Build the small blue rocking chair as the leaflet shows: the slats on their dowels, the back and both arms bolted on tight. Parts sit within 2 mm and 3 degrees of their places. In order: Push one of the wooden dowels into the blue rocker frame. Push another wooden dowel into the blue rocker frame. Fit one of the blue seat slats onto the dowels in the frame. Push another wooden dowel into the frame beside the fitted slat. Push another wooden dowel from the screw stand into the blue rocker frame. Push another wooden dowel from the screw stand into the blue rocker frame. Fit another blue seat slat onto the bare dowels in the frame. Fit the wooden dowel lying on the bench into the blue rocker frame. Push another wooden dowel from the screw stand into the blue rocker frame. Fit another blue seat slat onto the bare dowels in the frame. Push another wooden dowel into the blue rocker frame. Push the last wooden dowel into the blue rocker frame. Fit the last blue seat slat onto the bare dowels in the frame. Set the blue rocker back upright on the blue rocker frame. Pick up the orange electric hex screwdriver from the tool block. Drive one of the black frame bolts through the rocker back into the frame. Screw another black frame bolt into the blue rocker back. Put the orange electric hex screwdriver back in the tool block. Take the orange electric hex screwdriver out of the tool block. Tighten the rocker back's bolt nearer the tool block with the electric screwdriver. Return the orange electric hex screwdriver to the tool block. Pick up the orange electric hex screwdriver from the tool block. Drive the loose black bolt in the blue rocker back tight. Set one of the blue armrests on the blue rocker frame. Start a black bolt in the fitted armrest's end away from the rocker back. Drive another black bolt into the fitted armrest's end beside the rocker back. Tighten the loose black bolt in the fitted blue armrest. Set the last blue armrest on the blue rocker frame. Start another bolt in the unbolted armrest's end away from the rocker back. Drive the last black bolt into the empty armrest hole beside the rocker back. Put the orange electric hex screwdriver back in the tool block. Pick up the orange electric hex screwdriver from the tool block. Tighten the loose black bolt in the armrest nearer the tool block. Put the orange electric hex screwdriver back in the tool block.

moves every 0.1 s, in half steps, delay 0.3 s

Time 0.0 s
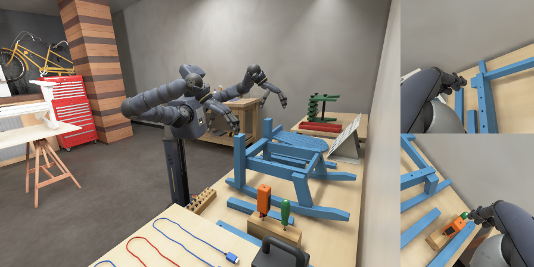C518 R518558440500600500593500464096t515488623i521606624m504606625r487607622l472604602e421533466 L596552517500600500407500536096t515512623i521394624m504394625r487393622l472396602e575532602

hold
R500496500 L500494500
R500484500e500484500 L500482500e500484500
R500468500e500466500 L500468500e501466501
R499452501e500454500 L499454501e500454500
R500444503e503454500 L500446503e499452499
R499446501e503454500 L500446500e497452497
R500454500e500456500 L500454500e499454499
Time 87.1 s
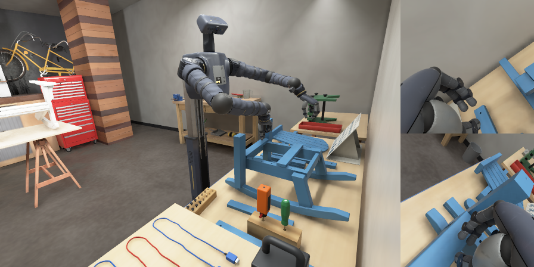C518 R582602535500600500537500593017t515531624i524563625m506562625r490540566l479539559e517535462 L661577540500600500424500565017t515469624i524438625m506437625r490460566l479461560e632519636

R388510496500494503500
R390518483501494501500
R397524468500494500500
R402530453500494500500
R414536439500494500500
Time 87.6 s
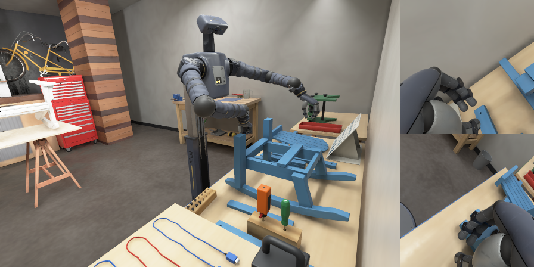C518 R552604536500600500533500595017t515531624i524563625m506562625r490540566l479539559e496535455 L661576540500600500424500565017t515469624i524438625m506437625r490460566l479461560e632519636

R422540431501494501500e424460486
R429544424500494503500e434462490
R433544419499494501500e435466494
R433544419e439474502
R433544419500496500500e445476504
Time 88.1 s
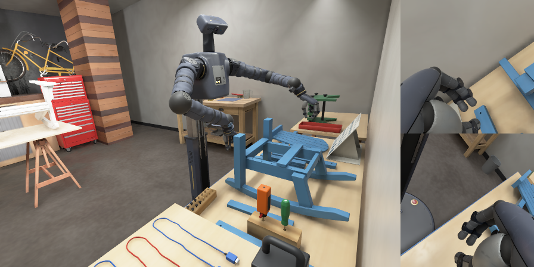C518 R530614520500600501528499596017t515531624i524563625m506562625r490540566l479539559e473527451 L661576539500600500424500565017t515469624i524438625m506437625r490460566l479461560e632519636

R431546419500494500500
R431544419500492500500
R433544419
R435544421500494500500
R436544422499494499500
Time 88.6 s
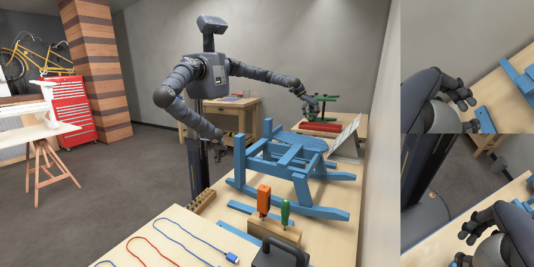C518 R512626498500600501523499597017t515531624i524563625m506562625r490540566l479539559e459521453 L661576539500600500424500565017t515469624i524438625m506437625r490460566l479461560e632519636

R439542428499494499500
R456542448
R476540473e517520500
R493526490499498501500e516514499
hold
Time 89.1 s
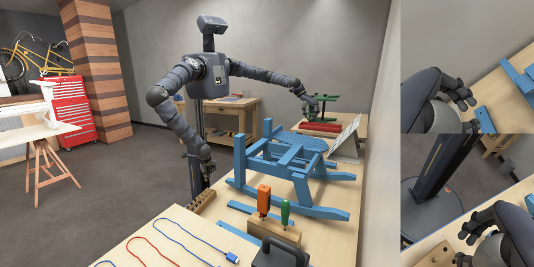C518 R496637479500600501520499598017t515531624i524563625m506562625r490540566l479539559e453523455 L661576539500600500424500565017t515469624i524438625m506437625r490460566l479461560e632519636

hold
R499500501
R497504500
R497518500
R500532500
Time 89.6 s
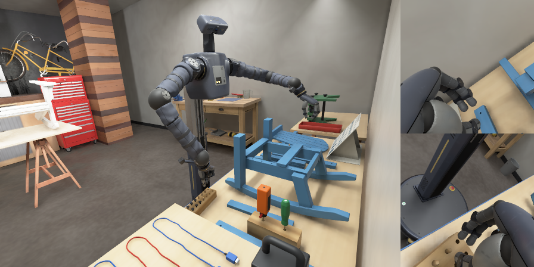C518 R495640478500600500519500598017t515531624i524563625m506562625r490540566l479539559e455524455 L661577539500600500424500565017t515469624i524438625m506437625r490460566l479461560e632519636

R501540501
R500540500
R500534500
R499526501
R499514501
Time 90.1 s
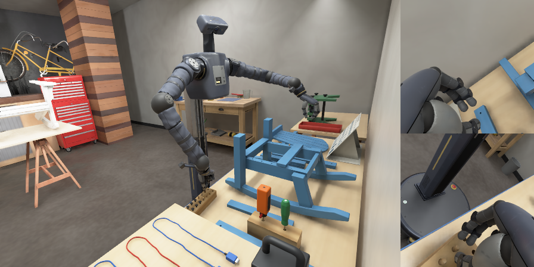C518 R495648478500600500519500598017t515531624i524563625m506562625r490540566l479539559e458531457 L661577539500600500424500565017t515469624i524438625m506437625r490460566l479461560e632519636

R500504500
hold
hold
R500484500
R500466500
R500456500e486464489
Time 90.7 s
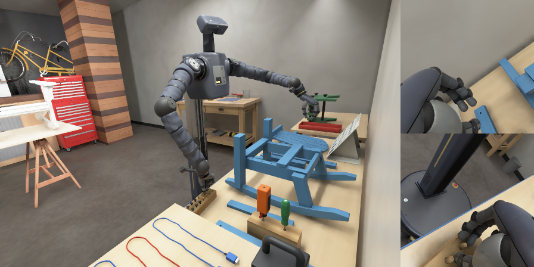C518 R494652478500600500519500598017t515531624i524563625m506562625r490540566l479539559e460533458 L661576539500600500424500565017t515469624i524438625m506437625r490460566l479461560e632519636

R499456501e486462489
R500460500
R500468500
R500482500
R500494500
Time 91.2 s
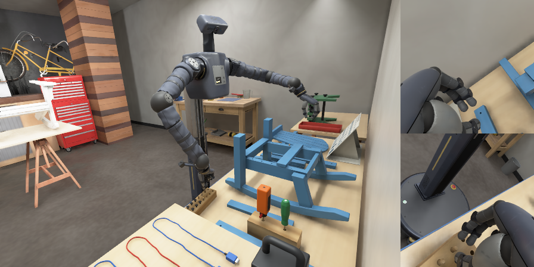C518 R494643478500600500519500598017t515531624i524563625m506562625r490540566l479539559e456525455 L661577539500600500424500565017t515469624i524438625m506437625r490460566l479461560e632519636

hold
hold
R501518499
R501538499
R500546500
R500544500
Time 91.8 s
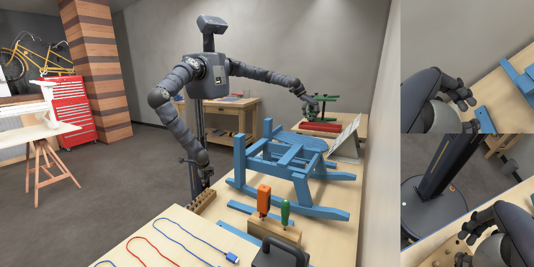C518 R494640478500600500519500598017t515531624i524563625m506562625r490540566l479539559e455524455 L661576539500600500424500565017t515469624i524438625m506437625r490460566l479461560e632519636

R500536500
R500528500
R500516500
hold
hold
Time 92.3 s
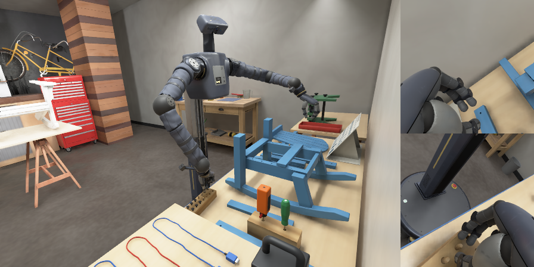C518 R495650478500600500519500598017t515531624i524563625m506562625r490540566l479539559e459533457 L661576539500600500424500565017t515469624i524438625m506437625r490460566l479461560e632519636

hold
Rt500505500i500495500m500495500
hold
Rt500505500i500495500m500495500
Rt500505500i500495500m500495500
Rt500504500i500495500m500495500
Rt500504500i500494500m500495500
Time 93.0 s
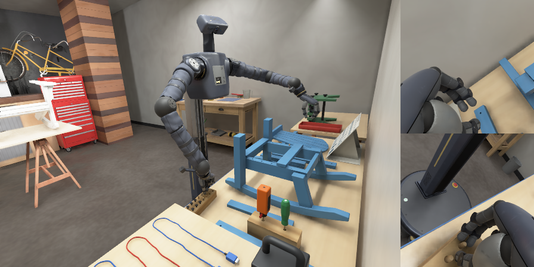C518 R495652478500600500519500598009t515535624i524559625m506558625r490540566l479539559e460533458 L661576539500600500424500565017t515469624i524438625m506437625r490460566l479461560e632519636

Rt500505500i500495500m500496500
Rt500502499i499499499m500499499r500500499
R500492500l500500499
R500480500r500500498
R500468500l500500498
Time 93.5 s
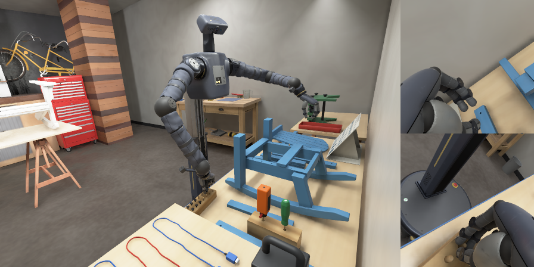C518 R495652478500600500519500598000t515539625i525553626m506552626r490540566l479539559e460533458 L661576539500600500424500565017t515469624i524438625m506437625r490460566l479461560e632519636

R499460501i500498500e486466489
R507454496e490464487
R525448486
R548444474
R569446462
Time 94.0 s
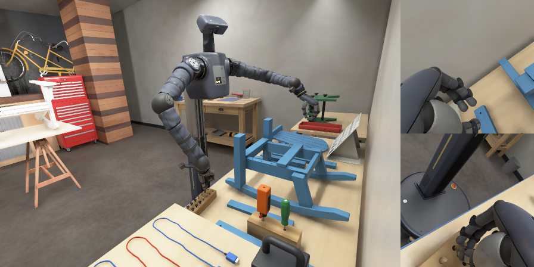C518 R495644478500600500519500598000t515539624i524554626m506553625r490540564l478539558e457526455 L661577539500600500424500565017t515469624i524438625m506437625r490460566l479461560e632519636

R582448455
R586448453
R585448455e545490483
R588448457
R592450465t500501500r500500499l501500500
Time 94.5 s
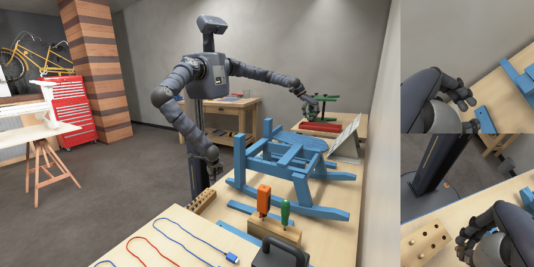C518 R511630469500600500519500598000t515539624i524554626m506553625r490540564l478539557e461522452 L661576539500600500424500565017t515469624i524438625m506437625r490460566l479461560e632519636

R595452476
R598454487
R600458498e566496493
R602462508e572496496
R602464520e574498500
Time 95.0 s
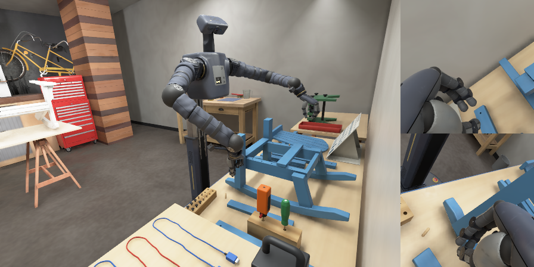C518 R535617460500600500519500598000t515541624i524552625m506553625r490540563l479539557e476521449 L661576539500600500424500565017t515469624i524438625m506437625r490460566l479461560e632519636

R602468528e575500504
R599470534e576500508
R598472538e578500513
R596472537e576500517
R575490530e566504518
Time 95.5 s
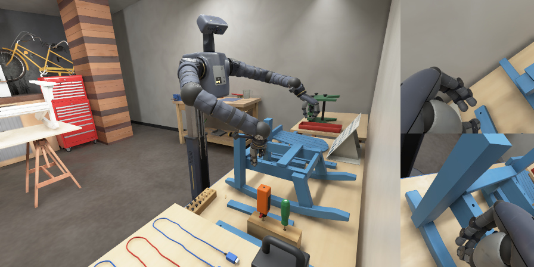C518 R562607464499600500519500598000t515541624i524552625m506553625r490540563l479539557e496521449 L661577539500600500424500565017t515469624i524438625m506437625r490460566l479461560e632519636

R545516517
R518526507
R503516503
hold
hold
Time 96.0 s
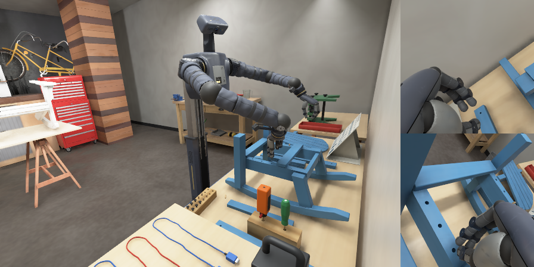C518 R581606471499600500519500598000t515541624i524552625m506553625r490540563l479539557e511523454 L661577540500600500424500565017t515469624i524438625m506437625r490460566l479461560e632519636

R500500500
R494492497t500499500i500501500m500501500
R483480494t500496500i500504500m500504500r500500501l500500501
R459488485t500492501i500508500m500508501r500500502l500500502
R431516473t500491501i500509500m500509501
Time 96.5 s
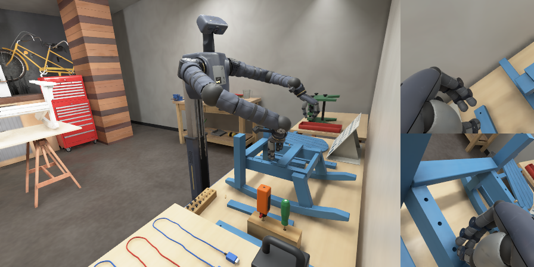C518 R581607471500600500519500598000t515541624i524552625m506553625r490540563l479539557e510523453 L661576539500600500424500565017t515469624i524438625m506437625r490460566l479461560e632519636

R412540466r500500502
R407548466t500497500e432510492
R405548468e436506493
R405548470e438506497
R404548478e438508500
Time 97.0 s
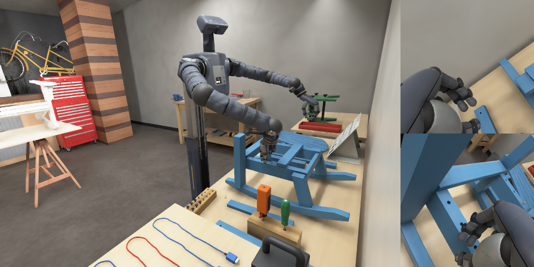C518 R565610465500600500519500598016t515531625i524562625m506562626r490540566l479539559e495523450 L661576539500600500424500565017t515469624i524438625m506437625r490460566l479461560e632519636

R401546486e436506502
R400542499e435504503
R400540510e435502506
R400536524e434498507
R401534534e434494510
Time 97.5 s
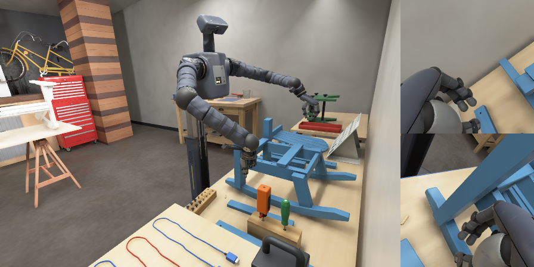C518 R539622459500600500519500598017t515531625i524562625m506563626r490540566l479539559e478525450 L661577539500600500424500565017t515469624i524438625m506437625r490460566l479461560e632519636

R404530543e439492510
R405528550e443490511
R408526552e448490513
R410524551
R428528541
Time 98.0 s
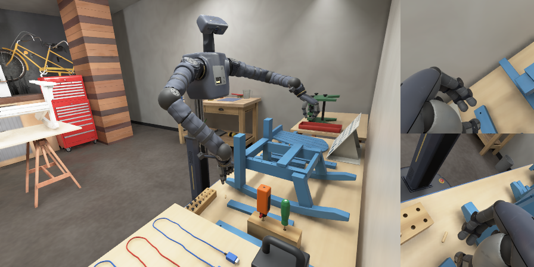C518 R513631468500600500519500598017t515531625i524562625m506563626r490540566l479539559e462523452 L661577539500600500424500565017t515469624i524438625m506437625r490460566l479461560e632519636

R455534526
R480530511
R494516503
hold
hold
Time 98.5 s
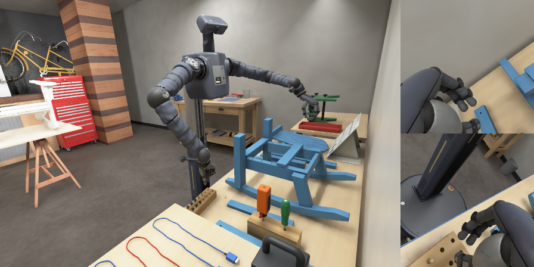C518 R495639478500600500519500598017t515531625i524562625m506563626r490540566l479539559e455524455 L661576540500600500424500565017t515469624i524438625m506437625r490460566l479461560e632519636

hold
R499474496500504500500
R496446484499510501500
R490424467497522503500
R484414456496530504500
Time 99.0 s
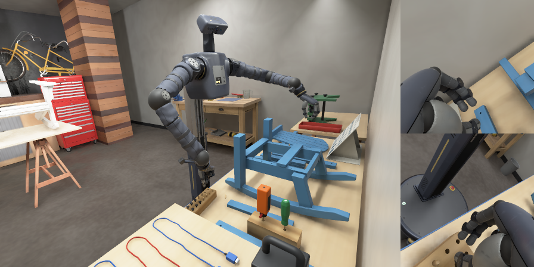C518 R495640478500600500519500598017t515531625i524562625m506563626r490540566l479539559e454523455 L661576540500600500424500565017t515469624i524438625m506437625r490460566l479461560e632519636

R480408449494534506500
R482406448493536507500
R483406446496536507500
R482408448496536507500
R482408445494536506500
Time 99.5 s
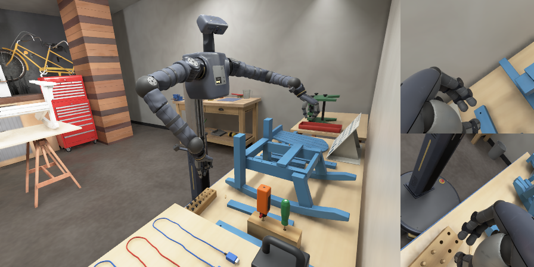C518 R491619468496600496541505591017t515531625i524562625m506563626r490540566l479539559e439505459 L661576539500600500424500565017t515469624i524438625m506437625r490460566l479461560e632519636

R482408445493536507500
R482408448493536507500e453462544
R482406448494536506500e458468545
R483406446494536506500
R482408445494536506500
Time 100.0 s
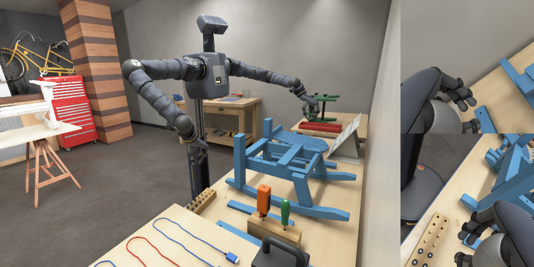C518 R486594453488599494568513572017t515531625i524562625m506563626r490540566l479539559e426491469 L661577539500600500424500565017t515469624i524438625m506437625r490460566l479461560e632519636

R482408445494536506500
R482408445494536506500
R483410446494534508500
R484414451494532508500
R487430459496526504500
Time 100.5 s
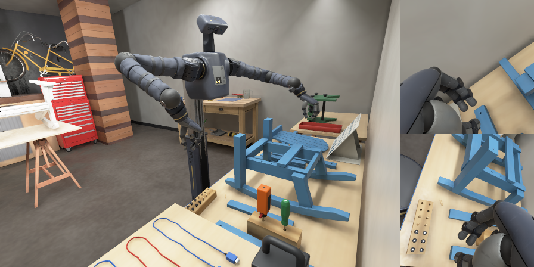C518 R481569439481598494587520545017t515531625i524562625m506563626r490540566l479539559e419484478 L661577539500600500424500565017t515469624i524438625m506437625r490460566l479461560e632519636

R490450470497520503500
R496474484
R497492494499504501500
hold
hold
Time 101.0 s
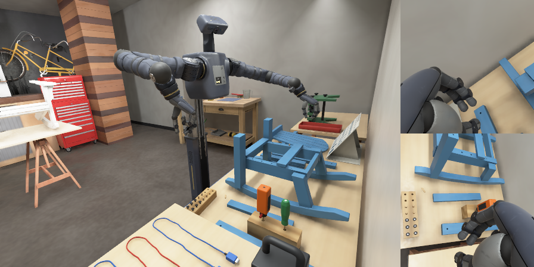C518 R477550428475597495594525522017t515531625i524562625m506563626r490540566l479539559e418482480 L661576539500600500424500565017t515469624i524438625m506437625r490460566l479461560e632519636

hold
hold
R503522511501490499500
R507544521503480497500
R510562533504470496500
R510570535504466496500
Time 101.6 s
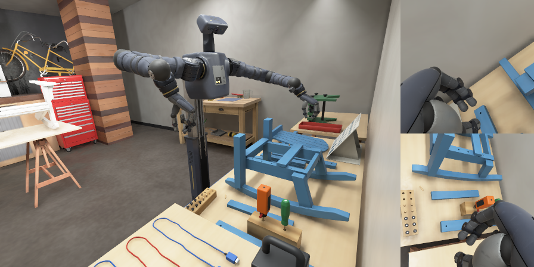C518 R477552429475597495594525523017t515531625i524562625m506563626r490540566l479539559e418482480 L661576539500600500424500565017t515469624i524438625m506437625r490460566l479461560e632519636

R510574538506466497500
R511574540507464496500
R511574540506464494500
R510574538506466494500
R510574538507466496500
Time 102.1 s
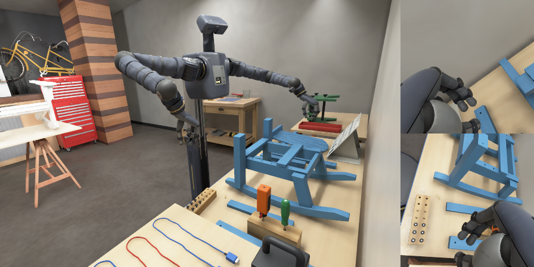C518 R480570438480598493583521551017t515531625i524562625m506563626r490540566l479539559e420485476 L661576539500600500424500565017t515469624i524438625m506437625r490460566l479461560e632519636

R510574538506464497500
R511574537504464496500
R510574538506464494500
R510574538506466494500
R510574538504466496500
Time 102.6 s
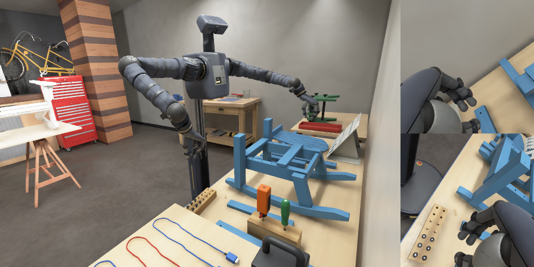C518 R483590448487599493563514576017t515531625i524562625m506563626r490540566l479539559e427492468 L661576539500600500424500565017t515469624i524438625m506437625r490460566l479461560e632519636

R511574537504464496500
R511574537507464496500
R510574538507464496500
R510574538504466496500
R510574538504466496500
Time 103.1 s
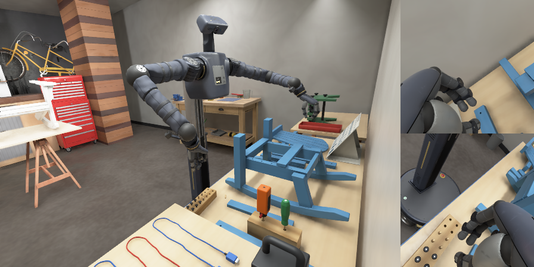C518 R486610458493600495535507593017t515531625i524562625m506563626r490540566l479539559e437502459 L661576539500600500424500565017t515469624i524438625m506437625r490460566l479461560e632519636

R511574537504464496500e555554482
R511574537506464494500
R511570534504468496500
R506562525504478499500
R504550513501488499500
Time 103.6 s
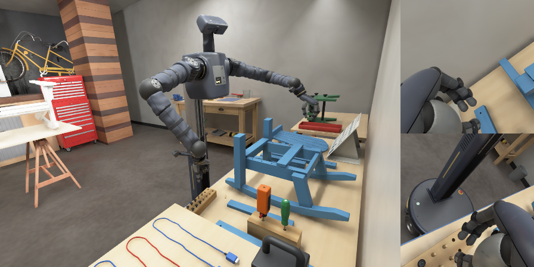C518 R489630468499600498504502600017t515531625i524562625m506563626r490540566l479539559e451517455 L661576539500600500424500565017t515469624i524438625m506437625r490460566l479461560e632519636

R501528504
hold
hold
hold
R500516500
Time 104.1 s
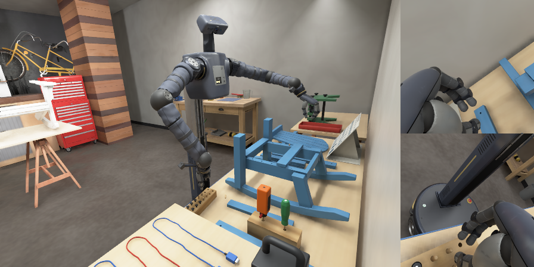C518 R490641472500600500493500600017t515531625i524562625m506563626r490540566l479539559e457525455 L661576539500600500424500565017t515469624i524438625m506437625r490460566l479461560e632519636

R500534500
R499540501
R499536499
R500532500
R500526500
R499514501
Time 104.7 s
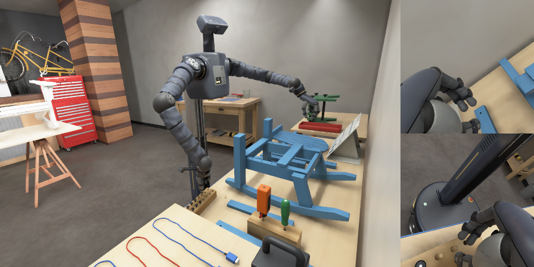C518 R490647472500600500493500600017t515531625i524562625m506563626r490540566l479539559e460531456 L661577539500600500424500565017t515469624i524438625m506437625r490460566l479461560e632519636

hold
hold
Rt500505500i500496500m500495500
Rt500506500i500495500m500494500
Rt500506500i500495500
Rt500505500i500495500m500494500
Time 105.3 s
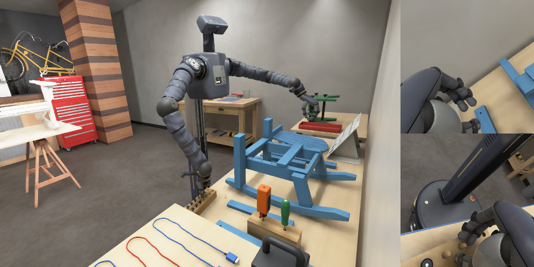C518 R490652472500600500493500600016t515531625i524562625m506562626r490540566l479539559e462534457 L661576539500600500424500565017t515469624i524438625m506437625r490460566l479461560e632519636

Rt500505500i500495500m500494500
Rt500505500i500494500m500494500
Rt500502499i500499499m500499499
Rm500500499r500500499l500500499
R500498500i499500499r500500498
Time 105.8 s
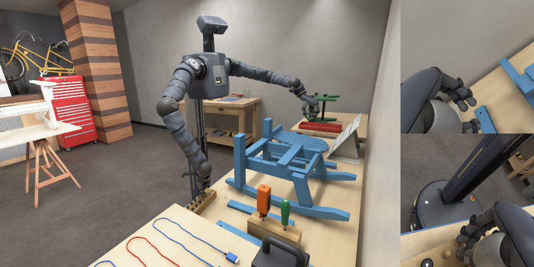C518 R490652472500600500493500600000t515539625i524555626m506553626r490540566l479539559e462534457 L661576539500600500424500565017t515469624i524438625m506437625r490460566l479461560e632519636

R500486500t500502499i499498499m500499499
R500472500i499498500l501500499
R500462500r500501499e490470487
R504456499
R521448490
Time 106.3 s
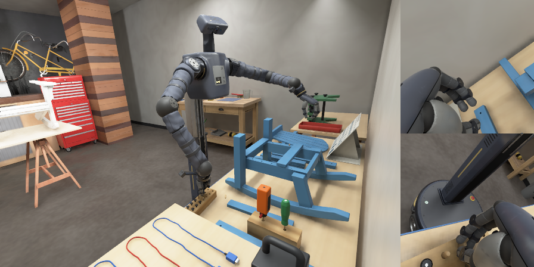C518 R490650472500600500493500600000t515540624i524555625m506553625r490540565l478539558e460532456 L661577539500600500424500565017t515469624i524438625m506437625r490460566l479461560e632519636

R541444482m500499500
R566444470
R585448463
R592448459
R593448460e549494484
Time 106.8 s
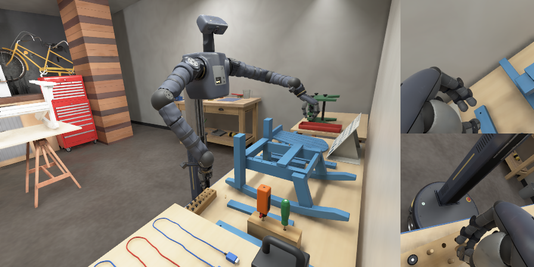C518 R496637469500600500493500600000t515540624i524555626m506552625r490541564l479539558e459524453 L661576539500600500424500565017t515469624i524438625m506437625r490460566l479461560e632519636

R593450463e558494484
R595450467
R598452479
R602454489
R603456501
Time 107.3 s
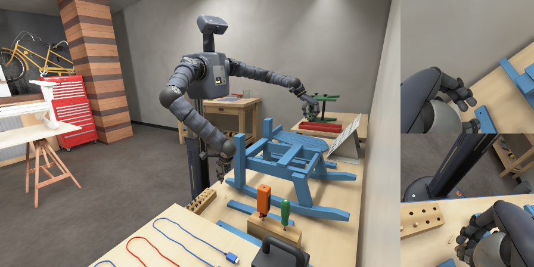C518 R521623459500600500493500600000t515539624i524555626m506552625r490541564l479539558e472522450 L661576539500600500424500565017t515469624i524438625m506437625r490460566l479461560e632519636

R603460510e575496498
R603464521e581496501
R603466532
R600470541
R599472542
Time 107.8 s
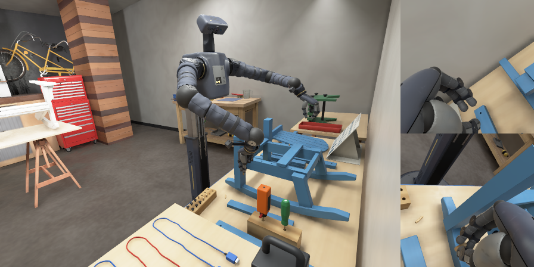C518 R548611458500600500493500600000t515539624i524555626m506552625r490541564l479539558e491522449 L661576539500600500424500565017t515469624i524438625m506437625r490460566l479461560e632519636

R598474544e583498521
R591478539
R564500527
R531524514
R508524506
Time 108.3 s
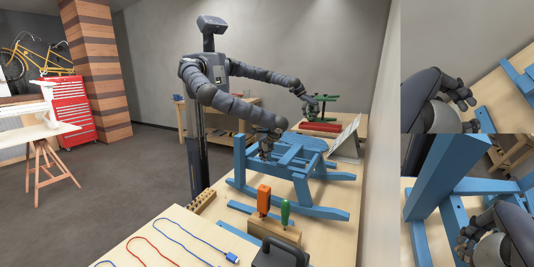C518 R574604468500600500493500600000t515539624i524555626m506552625r490541564l479539558e512522454 L661576539500600500424500565017t515469624i524438625m506437625r490460566l479461560e632519636

hold
hold
hold
R500502500
R500506500
